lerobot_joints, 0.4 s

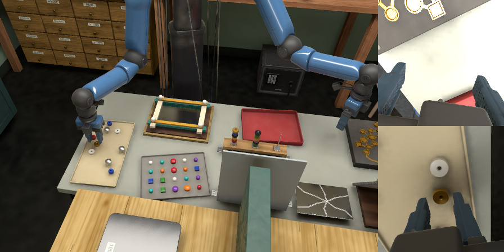R joints 40 6 96 1 -101 -20, 395 -466 41, 0 0 -100, -33 -94 0, 34. L joints 35 34 71 1 -104 0, 548 529 137, 0 0 -100, 57 -82 0, 94. Torso joints 794. Base. Camera 1338 -244 1078, -67 12 -73, 17 99 0
{"right_j1.pos": 39.7, "right_j2.pos": 5.8, "right_j3.pos": 95.6, "right_j4.pos": 0.5, "right_j5.pos": -100.9, "right_j6.pos": -20.5, "right_grip.pos": 36, "left_j1.pos": 34.8, "left_j2.pos": 34.2, "left_j3.pos": 70.8, "left_j4.pos": 0.7, "left_j5.pos": -104.4, "left_j6.pos": 0.4, "left_grip.pos": 100, "t1.pos": 794.1, "forward.pos": 0.0, "left.pos": 0.0, "turn_left.pos": 0.0}

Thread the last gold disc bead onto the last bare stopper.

{"right_j1.pos": 39.7, "right_j2.pos": 5.6, "right_j3.pos": 91.8, "right_j4.pos": 0.5, "right_j5.pos": -96.9, "right_j6.pos": -20.4, "right_grip.pos": 36, "left_j1.pos": 34.8, "left_j2.pos": 34.2, "left_j3.pos": 70.8, "left_j4.pos": 0.7, "left_j5.pos": -104.4, "left_j6.pos": 0.4, "left_grip.pos": 100, "t1.pos": 794.1, "forward.pos": 0.1, "left.pos": 0.0, "turn_left.pos": 0.0}
